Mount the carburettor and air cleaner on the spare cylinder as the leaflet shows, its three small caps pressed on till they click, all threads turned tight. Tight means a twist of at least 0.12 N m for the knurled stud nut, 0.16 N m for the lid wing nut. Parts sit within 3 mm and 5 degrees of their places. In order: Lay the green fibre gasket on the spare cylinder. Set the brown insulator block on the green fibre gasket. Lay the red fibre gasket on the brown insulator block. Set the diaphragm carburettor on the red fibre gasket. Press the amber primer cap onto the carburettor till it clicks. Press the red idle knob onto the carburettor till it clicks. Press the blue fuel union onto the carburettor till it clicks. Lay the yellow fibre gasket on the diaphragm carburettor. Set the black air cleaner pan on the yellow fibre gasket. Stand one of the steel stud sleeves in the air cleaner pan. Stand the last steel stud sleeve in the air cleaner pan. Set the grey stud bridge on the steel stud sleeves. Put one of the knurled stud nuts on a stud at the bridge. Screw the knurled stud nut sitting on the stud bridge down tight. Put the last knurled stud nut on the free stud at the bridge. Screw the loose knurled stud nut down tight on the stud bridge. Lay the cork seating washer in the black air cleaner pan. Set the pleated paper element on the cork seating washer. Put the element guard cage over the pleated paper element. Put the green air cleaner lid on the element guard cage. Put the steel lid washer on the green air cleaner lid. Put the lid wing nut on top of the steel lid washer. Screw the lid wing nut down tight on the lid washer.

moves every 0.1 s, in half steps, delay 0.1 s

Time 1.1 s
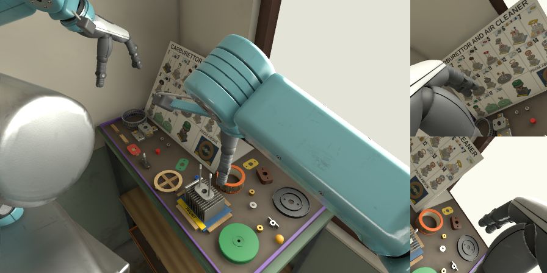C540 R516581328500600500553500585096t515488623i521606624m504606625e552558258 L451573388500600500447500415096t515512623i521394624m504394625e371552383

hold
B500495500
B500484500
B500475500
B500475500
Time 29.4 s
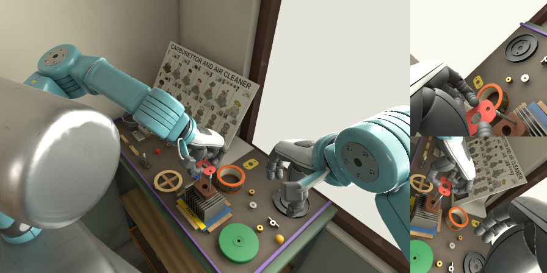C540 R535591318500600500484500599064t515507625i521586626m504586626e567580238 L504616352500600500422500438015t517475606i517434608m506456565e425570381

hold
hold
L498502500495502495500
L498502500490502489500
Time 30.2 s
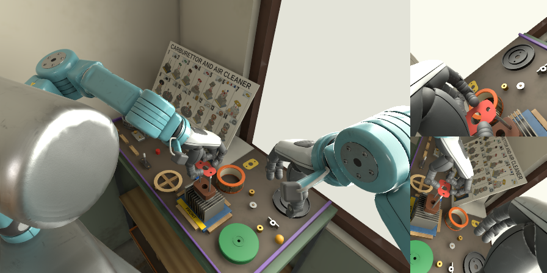C540 R535591318500600500484500599064t515507625i521586626m504586626e567580238 L504617352510599492422503438015t517475606i517434608m506456565e421574385

L500510500
L500510500
hold
hold
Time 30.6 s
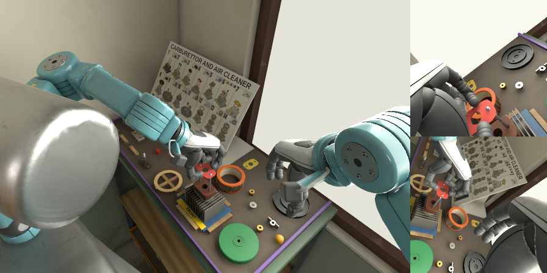C540 R535591318500600500484500599064t515507625i521586626m504586626e567580238 L504619352511599491422503438015t517475606i517434608m506456565e421576385

hold
L500512500
L500524500
L500534500
L500540498
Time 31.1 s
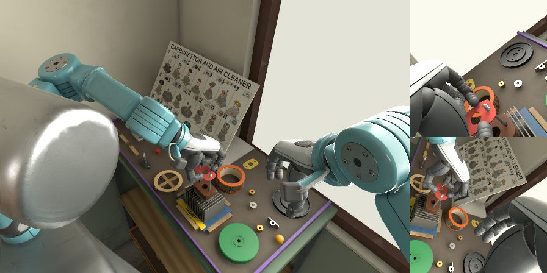C540 R535591318500600500484500599064t515507625i521586626m504586626e567580238 L504622352511599491422503438015t517475606i517434608m506456565e421578386

L500544498
L500540500e503520504
L500532502e499512504
L500522500500500498500e500512502
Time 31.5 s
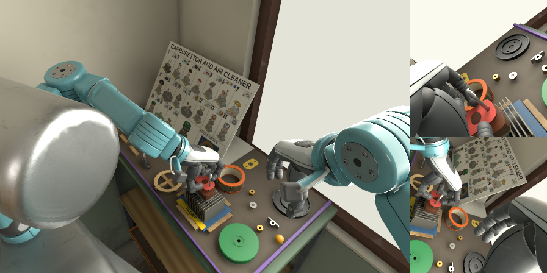C540 R535591318500600500484500599064t515507625i521586626m504586626e567580238 L504631352511599491422503438015t517475606i517434608m506456565e422582387

L500512500e498506502
hold
L500500500
hold
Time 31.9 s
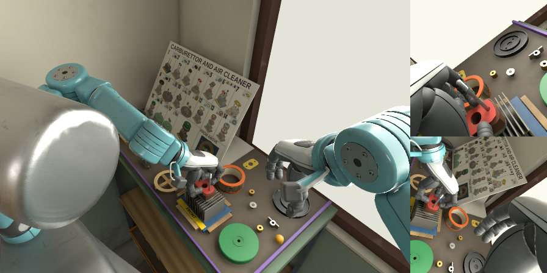C540 R535591318500600500484500599064t515507625i521586626m504586626e567580238 L504634352512599491422503438015t517475606i517434608m506456565e422584387

Lt499499499m500499499
Lt500499500i500501500m500499500
Lt500501500i500499500m500501500
Lt500502500i500498500m500501501
Lt500503500i500497500
Lt500503500i500497500
Lt499505500i499493500m500500501
